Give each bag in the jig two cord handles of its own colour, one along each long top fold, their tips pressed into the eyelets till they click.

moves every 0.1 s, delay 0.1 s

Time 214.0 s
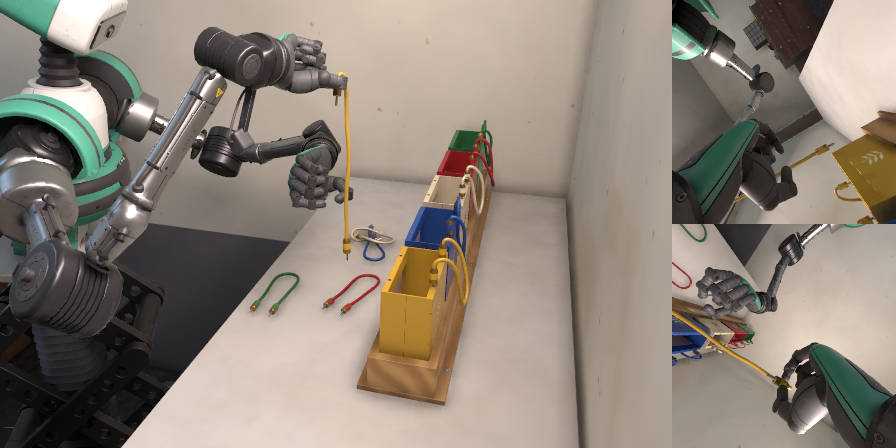C525 R502549478592518536461514591000t519536606i520556608m506545563r490543556l478542551e420594410 L498600486558510419582500558010t518471606i518435607m507457574r490460566l479461559e434615595

hold
hold
hold
hold
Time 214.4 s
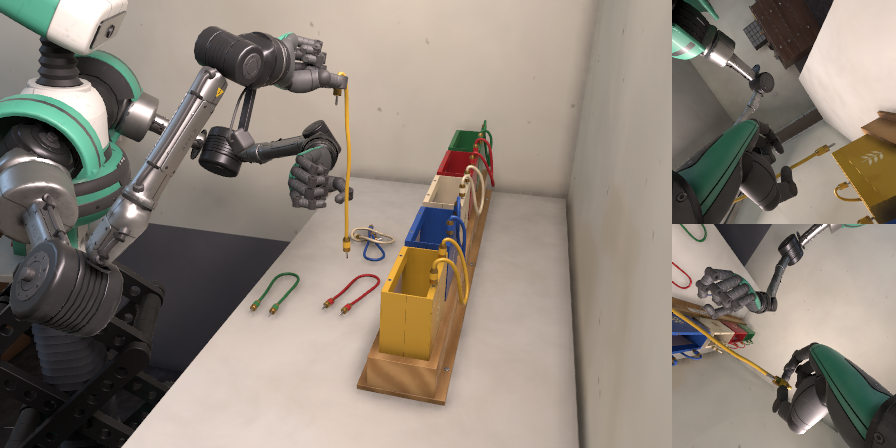C525 R502549478592518536461514591000t519536606i520556608m506545563r490543556l478542551e421594410 L498600486558510419582500558010t518471606i518435607m507457574r490460566l479461559e434615595

hold
hold
hold
hold
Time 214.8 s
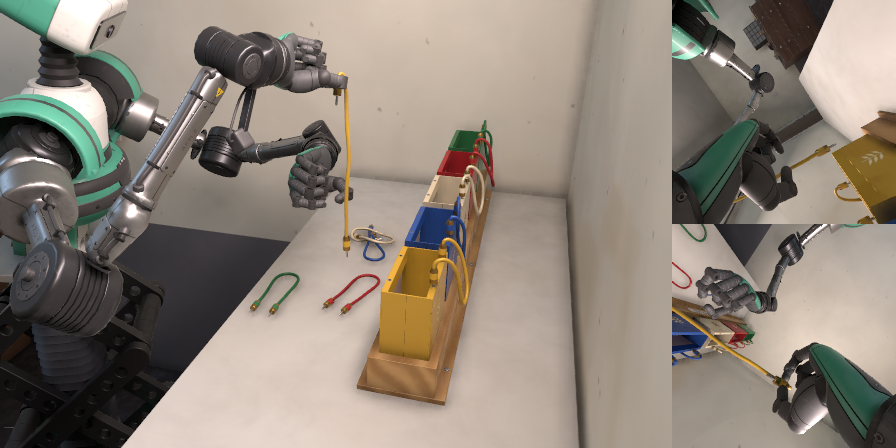C525 R502549478592518536461514591000t519536606i520556608m506545563r490543556l478542551e421594410 L498600486558510419582500558010t518471606i518435607m507457574r490460566l479461559e434615595

hold
hold
hold
Ri502486491
